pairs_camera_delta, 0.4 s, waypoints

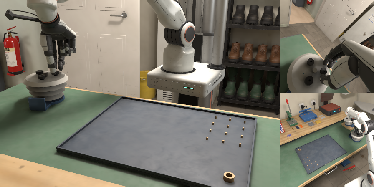R -319 -99 1107, -1 93 36, 0 -36 93, 35, tips 22 38 176, 33 94 178, 9 94 178, -14 57 93, -30 56 84. Base. Camera 1263, 0 -93 -36

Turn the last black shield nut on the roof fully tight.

position x=-5 y=-18 z=-7 rotation rx=+0.0 ry=-20.6 rz=-8.3 grip=-1 thumb thumb_x=+0 thumb_y=+1 thumb_z=+0 index index_x=+0 index_y=+0 index_z=+0 middle middle_x=+0 middle_y=+1 middle_z=+0 ring ring_x=+0 ring_y=+0 ring_z=+1 little little_x=+0 little_y=+0 little_z=+1
